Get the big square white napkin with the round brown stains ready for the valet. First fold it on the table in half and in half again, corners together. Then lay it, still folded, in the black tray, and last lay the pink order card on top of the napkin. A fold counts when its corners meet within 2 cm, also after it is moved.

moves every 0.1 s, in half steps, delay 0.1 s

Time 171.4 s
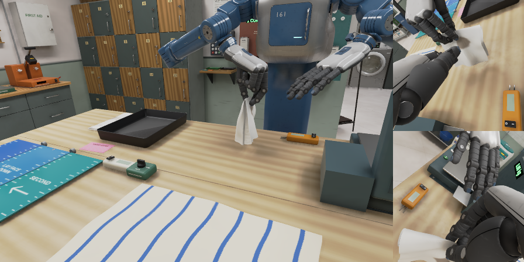C521 R548551464500600500589500455001t522552678i534574679m509575679r486561579l469559572e472515570 L614553459500600500599500514042t579352605i538296637m506282645r475295638l443326621e745531484

hold
hold
hold
hold
hold
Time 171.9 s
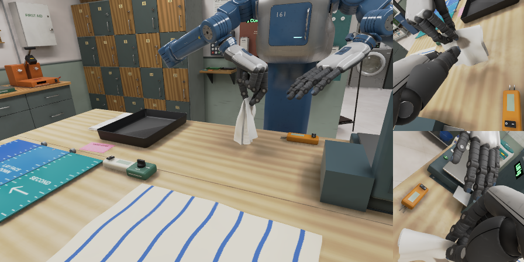C521 R548551464500600500589500455001t522552678i534574679m509575679r486561579l469559572e472515570 L614553459500600500599500514042t579352605i538296637m506282645r475295638l443326621e745531484

hold
hold
hold
hold
hold
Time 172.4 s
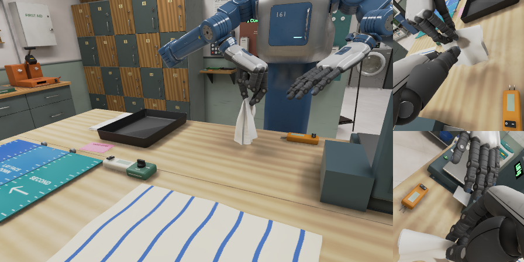C521 R548551464500600500589500455001t522552678i534574679m509575679r486561579l469559572e472515570 L614553459500600500599500514042t579352605i538296637m506282645r475295638l443326621e745531484

R489520509
R478542515
R463560523
R450560528e487510545
R441556533
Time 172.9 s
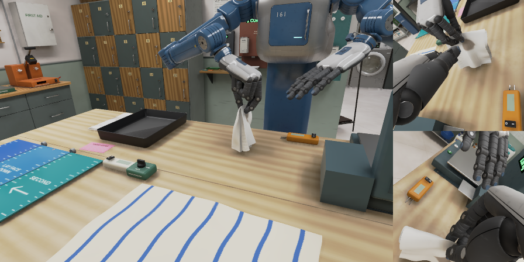C521 R543560468500600500589500455001t522552678i534574679m509575679r486561579l469559572e471517575 L614553459500600500599500514042t579352605i538296637m506282645r475295638l443326621e745531484

R434546534
R431536537
R427528539
R425522538
R425522538
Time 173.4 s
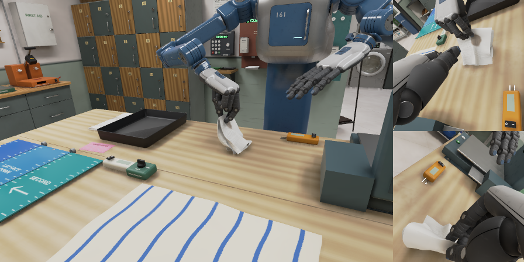C521 R524571477500600500589499455001t522552678i534574679m509575679r486561579l469559572e466517590 L614553459500600500599500514042t579352605i538296637m506282645r475295638l443326621e745531484

R425526538
R428532537
R432538536
R434542534e493492531
R434542534
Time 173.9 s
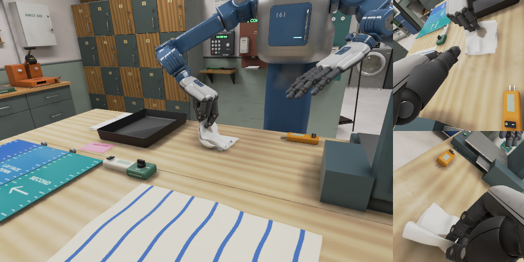C521 R505580487501600500589499455001t522552678i534574679m509575679r486561579l469559572e463515604 L614553459500600500599500514042t579352605i538296637m506282645r475295638l443326621e745531484

R434542534
R432542536
R434538534
R443530530
R459522522
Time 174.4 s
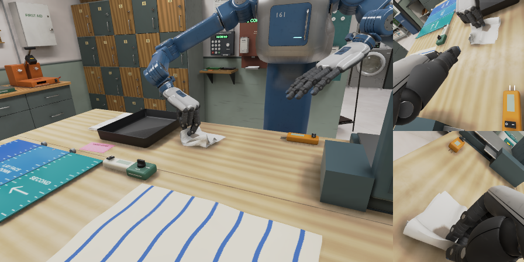C521 R487591496501600500589499455001t522552678i534574679m509575679r486561579l469559572e462514613 L614553459500600500599500514042t579352605i538296637m506282645r475295638l443326621e745531484

R479512514
hold
hold
L501498501
L497500503
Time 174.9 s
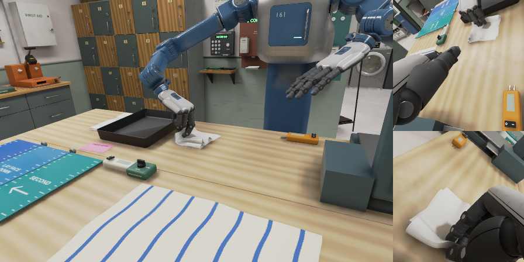C521 R483594498501600500589499455001t522552678i534574679m509575679r486561579l469559572e462513615 L614553459500600500599500514042t579352605i538296637m506282645r475295638l443326621e745531484

L485510511500504500500
L468524520500508500500
L446540529500512500500
L430552536500516500500e431552499
L421558542499518501500e424556504
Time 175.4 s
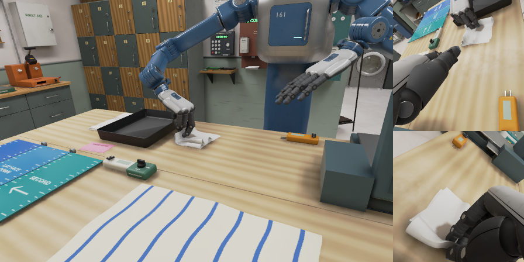C521 R483594498500600500589500455001t522552678i534574679m509575679r486561579l469559572e462513615 L606560464500600501600500507042t579352605i538296637m506282645r475295638l443326621e738536483

L420560543499518501500e425552505
L420562543499520501500e425546505
L421560542500520503500e427542506
L421560542499518504500
L421560542499518504500
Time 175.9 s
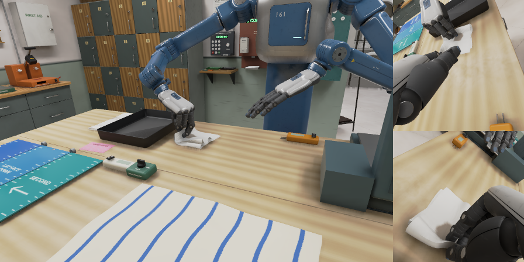C521 R483594498500600500589500455001t522552678i534574679m509575679r486561579l469559572e462513615 L584576475501600501599499489042t579352605i538296637m506282645r475295638l443326621e718549484

L430556539500514503500
L441552533500510503500
L450548528499506504500
L456546525
L459544522
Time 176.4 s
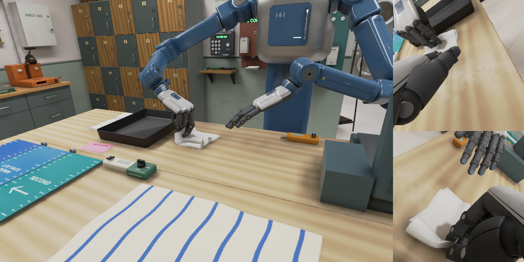C521 R483594498501600500589500455001t522552678i534574679m509575679r486561579l469559572e462513615 L567591484501600500598499479042t579352605i538296637m506282645r475295638l443326621e702556487

L461544522
L464540519
L470532518
L483518509
hold
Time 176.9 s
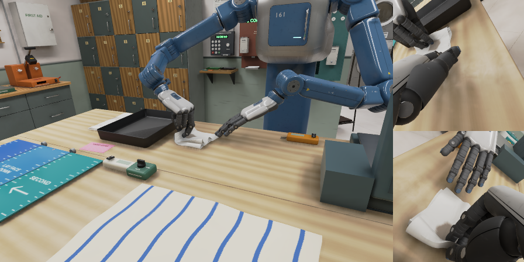C521 R483594498501600500589500455001t522552678i534574679m509575679r486561579l469559572e462513615 L557601489501600500598499479042t579352605i538296637m506282645r475295638l443326621e693561492

hold
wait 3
L503498500
hold
hold
L503498500
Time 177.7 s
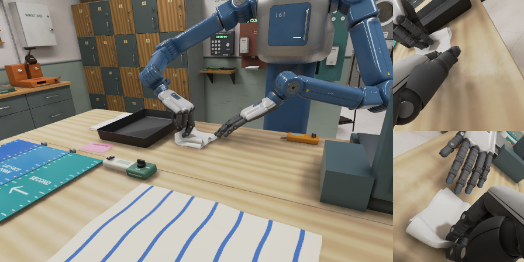C521 R483594498501600500589500455001t522552678i534574679m509575679r486561579l469559572e462513615 L557602489500600500598500479042t579352605i538296637m506282645r475295638l443326621e693562492

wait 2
L503502503
L503506506
L503510508
L503508508
hold
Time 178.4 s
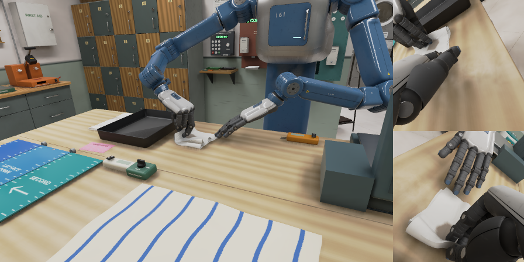C521 R483594498501600500589500455001t522552678i534574679m509575679r486561579l469559572e462513615 L557603490500600500598500479042t579352605i538296637m506282645r475295638l443326621e693562493

L501500501
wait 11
L503500500
hold
hold
L501500501
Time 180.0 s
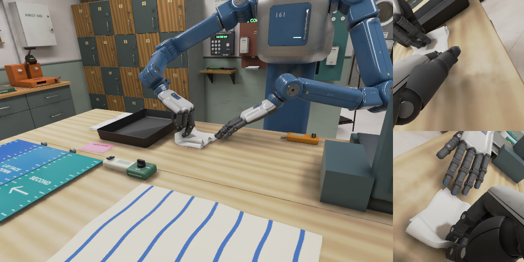C521 R483594498501600500589500455001t522552678i534574679m509575679r486561579l469559572e462513615 L557604490500600500598500479042t579352605i538296637m506282645r475295638l443326621e694562494

Lm500501500
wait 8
Lm500501501
hold
hold
L503500500m500501502
hold
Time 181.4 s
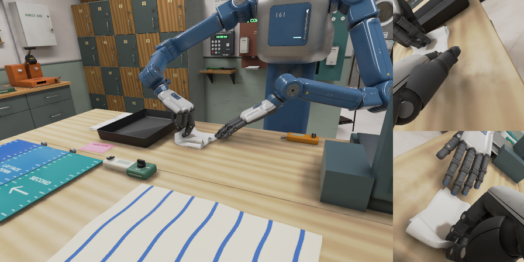C521 R483594498501600500589500455001t522552678i534574679m509575679r486561579l469559572e462513615 L557604490499600500598501479042t579352605i538296637m506282644r475295638l443326621e694562494

hold
L503500503
Lm499501501
hold
L503500500
hold
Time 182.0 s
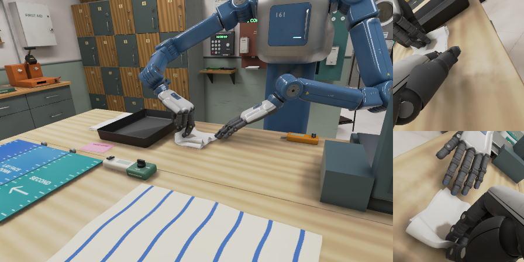C521 R483594498501600500589500455001t522552678i534574679m509575679r486561579l469559572e462513615 L557605491499600500598501479042t579352605i538296637m506282644r475295638l443326621e694562494

hold
L502500504m500502502
L500500506
L500498508
L500498508m501501502
L500500508
L500500508
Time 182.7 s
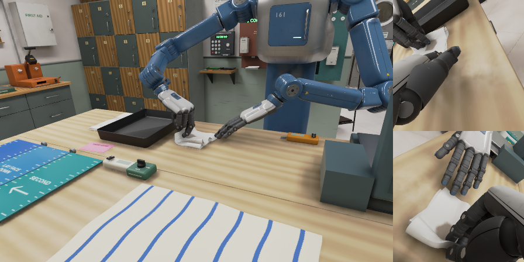C521 R483594498501600500589500455001t522552678i534574679m509575679r486561579l469559572e462513615 L557604492499600500598501479042t579352605i538296637m505282645r475295638l443326621e694563494

L500500508m501502502
L502500507
Lm502502502
hold
hold
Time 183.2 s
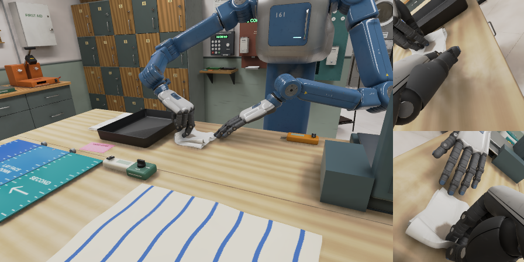C521 R483594498501600500589500455001t522552678i534574679m509575679r486561579l469559572e462513615 L557605493499600500598501479042t579352605i538296637m506282644r475295638l443326621e694563495

hold
L501498501
Lm501503503
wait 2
L500476500
L496454496500498497500
L487450491504486498500m500499500
L478462485506474500500m499498498e468510511
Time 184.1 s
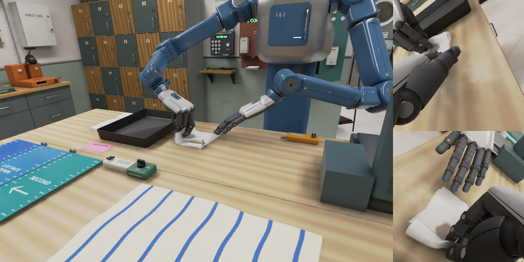C521 R483594498501600500589500455001t522552678i534574679m509575679r486561579l469559572e462513615 L556599493500600500598500481041t579352605i538296637m507284647r475295638l443326621e692562494

L474468484507468501500
L471468482507466501500
L469468480507466501500
L469468480507466501500
L469468480507466501500
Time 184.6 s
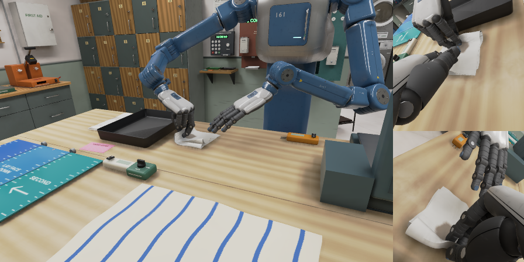C521 R483594498501600500589500455001t522552678i534574679m509575679r486561579l469559572e462513615 L548590488498600508599501511042t579352605i538296637m506283645r475295638l443326621e684565498

L469468480506466503500
L471470482504466501500e459498501
L471470482504466501500e465488479
L472470483504470501500e469480466
L475472486504474501500e473478464
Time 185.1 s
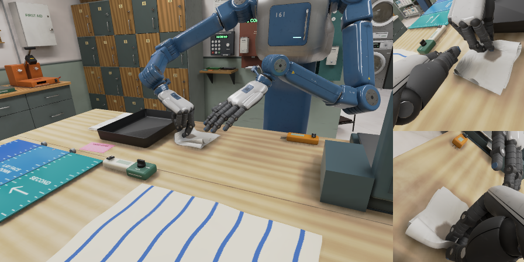C521 R483594498501600500589500455001t522552678i534574679m509575679r486561579l469559572e462513615 L539583483494599513591500542042t579352605i538296637m506283645r475295638l443326621e674566499

L483478490504480501500e479480470
L490486493504486501500e486486477
L496492496501494501500e492492488
Le496496496
hold
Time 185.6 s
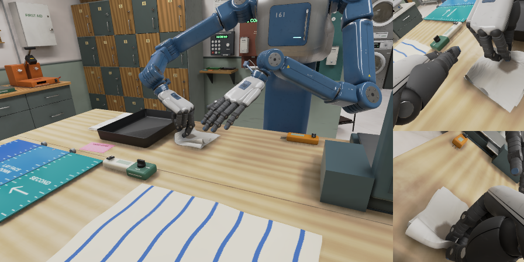C521 R483594498501600500589500455001t522552678i534574679m509575679r486561579l469559572e462513615 L535579481492598516584499554042t579352605i538296637m506283645r475295638l443326621e669562493

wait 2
Lt514511506i497507508m499510510r500502503
Lt531543527i491523522m498564533r501529523l501511511
Lt521584552i487537530m500629511r505603527l508559528
Lt474615562i488545528m503632455r509638476l522607501
Lt421617543m504579429r509604434l523597457
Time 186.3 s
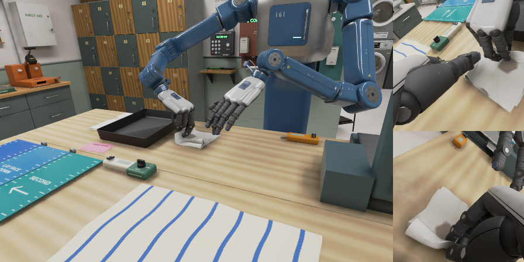C521 R483594498501600500589500455001t522552678i534574679m509575679r486561579l469559572e462513615 L535579481492598515584499554035t609395634i528319659m505359678r477340667l446347638e670562493

Lt424578516i497517507r504539438l507554443
Lt459537499m501503484l508510464
Lt484513497m500501496r501501491l505500487
Lt492504498r500500494l503499494
Lt494502499m500500499
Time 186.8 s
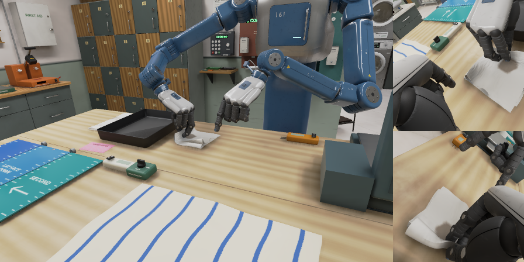C521 R483594498501600500589500455001t522552678i534574679m509575679r486561579l469559572e462513615 L535579481491598515584499554098t527514676i521351676m509438607r486444598l468445588e670562493

Lr500499498
hold
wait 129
L499498501500498500500t500496501i500503501
L480504501501494501500t500491502i500511502
L456510501503488506500t500490502i500511502
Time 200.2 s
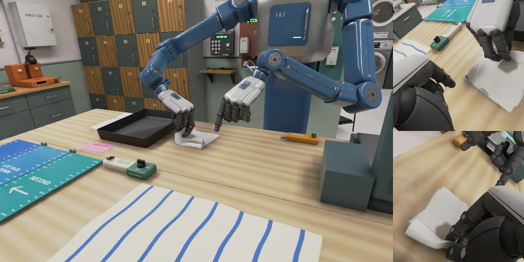C521 R483594498501600500589500455001t522552678i534574679m509575679r486561579l469559572e462513615 L534579481491598515584499554099t521515675i521352676m509438606r486443594l470445585e669562493

L431514502505482507500t500493501i500507501
L418518501505478507500t500496500i500504500
L421524504503480508500t500497500
L438530506502484507500t499500500i500499500
L461536508500490506500t500493501i500507501m500500498r500500498l500500499
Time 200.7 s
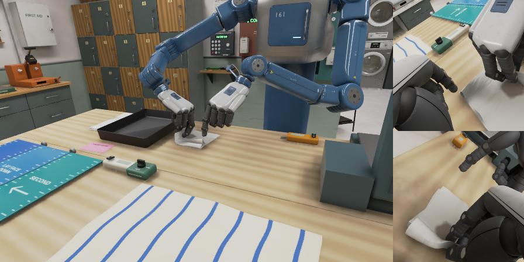C521 R483594498501600500589500455001t522552678i534574679m509575679r486561579l469559572e462513615 L516584482484597518575499566081t522504677i521365678m509438606r486443594l470445585e655564501

L478536507t500500499i500501500m500500499r500500499l500500499
L492524506t500501500m500500501l501500500
Lt500492501i500508501m500500498r500499498l500500498
L501498501t500499500i500498500m500500501r500500501l500500501
Lt500501499l500500501
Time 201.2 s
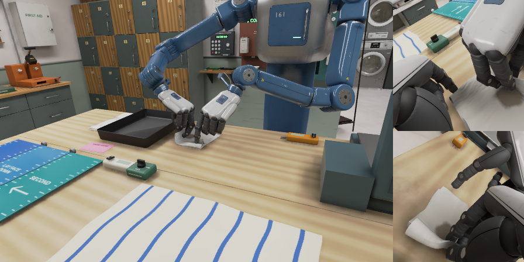C521 R483594498501600500589500455001t522552678i534574679m509575679r486561579l469559572e462513615 L510591483482597518572501569076t521501677i521369679m509438605r486443593l470444584e651565505

hold
hold
hold
L500506500500494500500
L496516502500490500500
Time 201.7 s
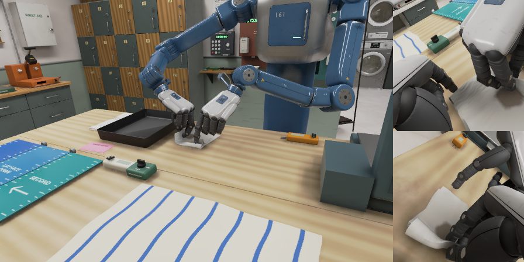C521 R483594498501600500589500455001t522552678i534574679m509575679r486561579l469559572e462513615 L509591483481597518572501570079t521502677i521365678m509438606r486443594l470444585e651565505

L496522504500492500500
L499518501e496500502
L501510501e498498496
hold
hold
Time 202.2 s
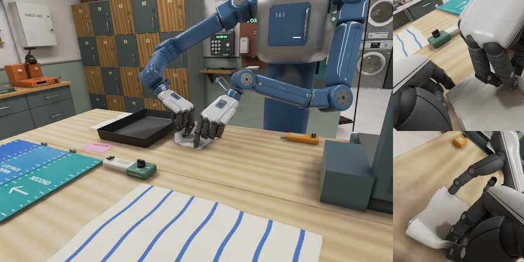C521 R483594498501600500589500455001t522552678i534574679m509575679r486561579l469559572e462513615 L508595483481597517569501573079t521502677i521365678m509438606r486443594l470444585e650566507

hold
hold
L501502501
L503506500
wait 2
L501504501499498501500
Li500500499
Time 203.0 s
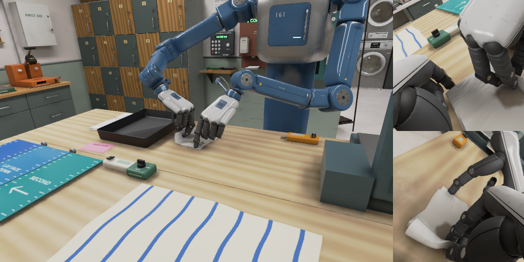C521 R483594498500600500589500455001t522552678i534574679m509575679r486561579l469559572e462513615 L508595483481597517569501573079t522502676i522365678m509438606r486443594l470444585e650566507

hold
hold
hold
hold
L503504503500500500500i500500501
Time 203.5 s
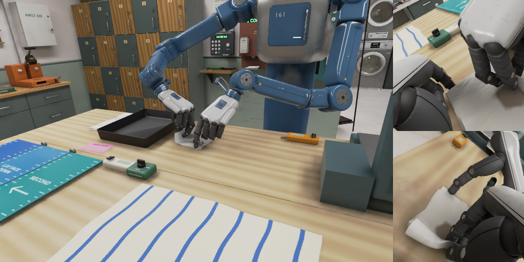C521 R483594498501600500589500455001t522552678i534574679m509575679r486561579l469559572e462513615 L508596483481597518568500573080t521503676i522365677m509438606r486443594l470444585e650566508

L503502503501500499500t499499501
hold
L501504501
Li499501500
Lt500492501i500509501m500500497r500499498l500500498
Lt501483501i501517502m500501495r500500496l501500496
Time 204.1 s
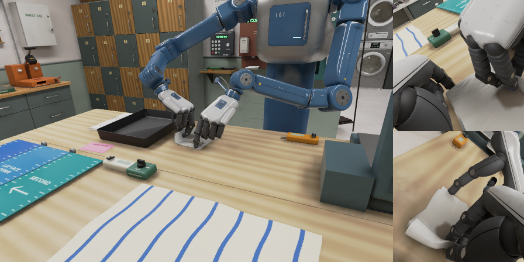C521 R483594498501600500589500455001t522552678i534574679m509575679r486561579l469559572e462513615 L508595483481597518568500573079t521502677i521365678m509438606r486443594l470444585e650566508

Lt501477501i501523502r500500496l501499496
Lt500483500i500517500m500500495r500500496l501499496
Lt500495499i500507499m500500495r500500496l501499496
Lt499500499m500500496r500500496
Lt499497499i500504499m500500496r500499496l500499497
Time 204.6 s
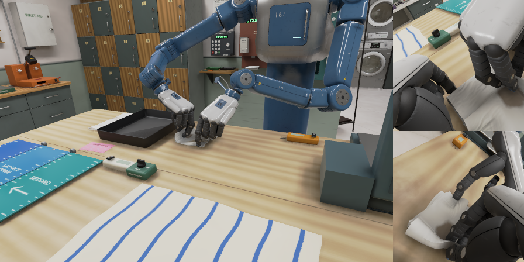C521 R483594498500600500589500455001t522552678i534574679m509575679r486561579l469559572e462513615 L508595483481597518568500573050t523483678i522384679m509439597r486443587l470443578e649565507

Lm500500496r499499496l500499497
Lm500499496l500499497
Lm500498499r499498499l500500499
Lm500499502r500499501l501500502
Lt499500500i499500500m500500504r500500502l501501502
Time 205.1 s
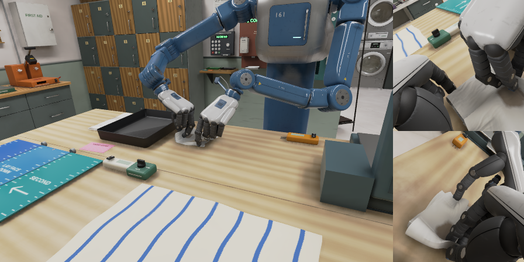C521 R483594498501600500589500455001t522552678i534574679m509575679r486561579l469559572e462513615 L508595483481597518568500573049t523481677i522385678m509437593r486441583l469442575e649565507

Lt499509500i499491500m500501507r500500504l501502504
L504506501500500500500t499518500i499483500m500500508r500500506l501503505
Lt499520500i499480500m500500508r500500506l500501508
Lt499516499i500483499r500499504
Lt498511499i500490499m500500503r500500503l500500502
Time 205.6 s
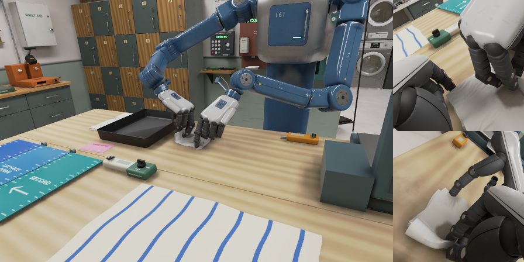C521 R483594498501600500589500455001t522552678i534574679m509575679r486561579l469559572e462513615 L508595483481597518568500573076t522500677i521367679m509438604r486442591l470445583e650566508

Lt499506499i500494499r500501502l501500501
Lt500495501i500504501m500500499l501500500
Lt500482502i500516502m500500496r500501498l501499497
Lt501470502i501529502m500501495r500500496
Lt501466500i501533501m500500495r500500496l501500496
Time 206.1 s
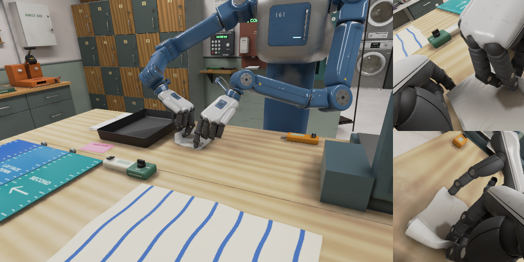C521 R483594498501600500589500455001t522552678i534574679m509575679r486561579l469559572e462513615 L508595483481597518568500573072t522497678i522370679m509438603r486443592l470444583e650566508

Lt500479499i501519499m500500495r500500496l501499496
Lt499493498i500507498m500500496r500500496
Lt499485497i500517496m500500496r500499496l500499497
Lt499488498i500513498m500500496r500499496l500499497
Lt499494499i500506499m500500496r499499496l500499497
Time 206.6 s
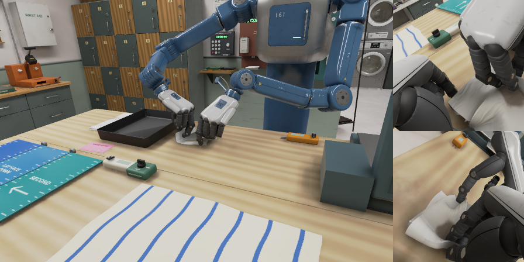C521 R483594498501600500589500455001t522552678i534574679m509575679r486561579l469559572e462513615 L508595483481597518568500573025t523466676i522401677m509438595r486442585l470443577e650566507

Lt499497500i500501500m500500496r499499496l500499497
Lt498499500i499499500m500499497r499498498l500499498
Lt498501501i499498501m500499501r500499500l501500500
L503498500t498500501i499499501m500500504r500500503l501501502
Lt499500500m500500505r500501504l501501503
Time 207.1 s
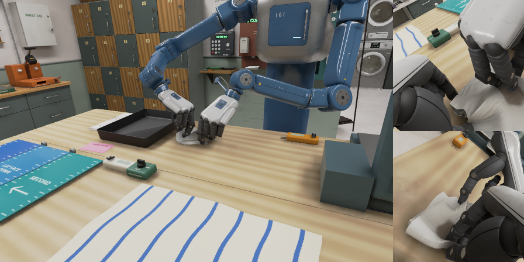C521 R483594498501600500589500455001t522552678i534574679m509575679r486561579l469559572e462513615 L508595483481597518568500573020t523462676i522404677m509437592r486441582l470442574e650566507

Lt499498500i500502500l500501503
Lm500500502r500500502
L503498500m500500502
Lt500498500i500502500
L501498501i500502500
Li500502500l501500501
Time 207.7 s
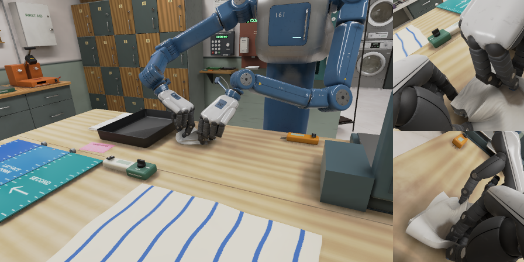C521 R483594498501600500589500455001t522552678i534574679m509575679r486561579l469559572e462513615 L508595483481597518568500573017t522460676i522405678m509438597r486441586l469443578e650566507

Lt500499500i500502500
Lt500502500i500499500m500500501r500500501
L503502503499500501500t499518502i499483502m500500503r500500503l500501502
L503504503t499537502i499464502m500502505r500502505l501502504
L504506501499500501500t500536501i499461500m500502506r500503505l501501506
L504508501t499535497i500468496m500500506r500501504l500500502
Lt499526496i501487498l500500502
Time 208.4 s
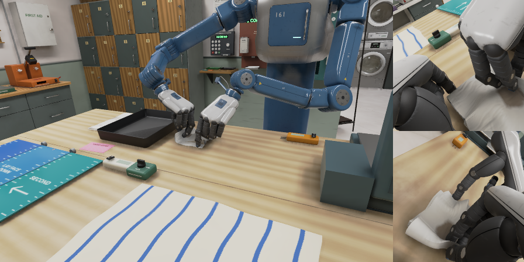C521 R483594498500600500589500455001t522552678i534574679m509575679r486561579l469559572e462513615 L508595483480596517568501573062t523489679i521372680m509440602r486443591l470445583e650566508

Lt498519496i500498500r500499502
Lt498510497m500499500
Lt499504498i500503500
Lt499497501i500503500
Lt500491503
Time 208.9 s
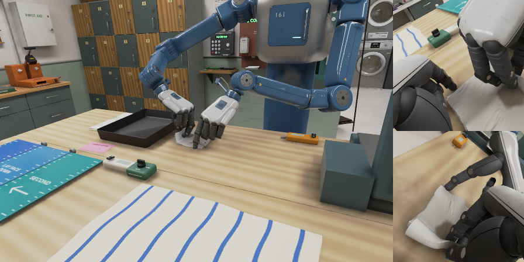C521 R483594498501600500589500455001t522552678i534574679m509575679r486561579l469559572e462513615 L508596483480597517568501573096t521517674i521360678m509438606r486443594l470445585e650566508

Lt501490503i500502500
Lt501490502
Lt500492501
Lt500494501i500499500
Lt499495501
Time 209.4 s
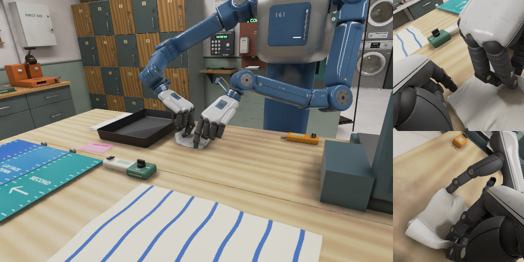C521 R483594498500600500589500455001t522552678i534574679m509575679r486561579l469559572e462513615 L508596483481597517568501573085t522506676i521362678m509438605r486443594l470445585e650566508

Lt499495501
L503496500
L503478500
L506458500
L527446500497506500500t500502499
L557448500496514496500t500503499
